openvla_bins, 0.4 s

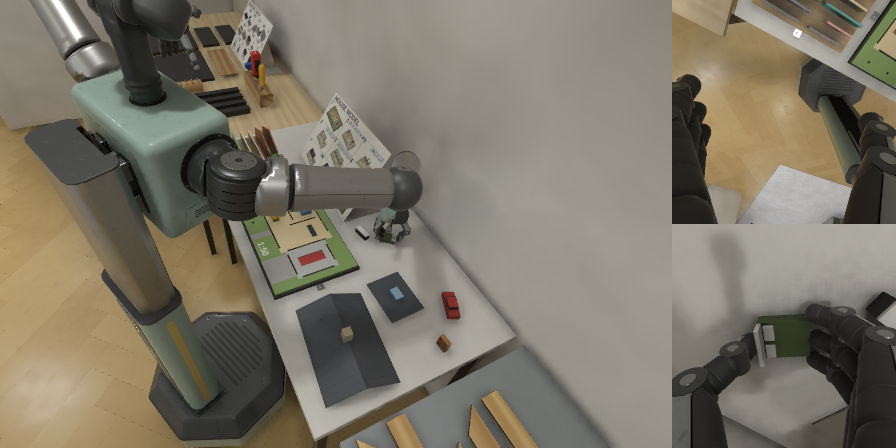R 188 40 1332, -4 69 73, -96 -22 15, 40, tips 0 -29 145, 23 26 146, 0 28 146, -23 27 146. L -485 -522 1211, -7 68 73, 74 53 -42, 126, tips 0 76 145, 23 -74 147, 0 -74 147, -23 -74 147. Base. Camera 995, 7 -68 -73

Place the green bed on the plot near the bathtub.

126 120 120 128 128 128 50 128 128 128 128 127 128 128 126 128 128 127 128 128 128 128 128 128 128 255 128 128 128 128 128 128 128 128 128 128 128 128 128 128 128
